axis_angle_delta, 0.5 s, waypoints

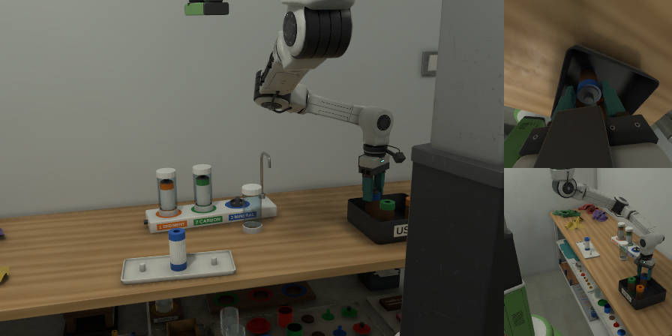R 590 -397 99, 0 0 -100, 32 -95 0, 51. Base. Camera -515 594 613, 85 -45 -28, -47 -88 -2

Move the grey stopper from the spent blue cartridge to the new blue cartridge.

position: 0.1 0.0 2.3; rotation: 0.79 0.31 0.53 0.1
base: 0.0 0.0 0.0
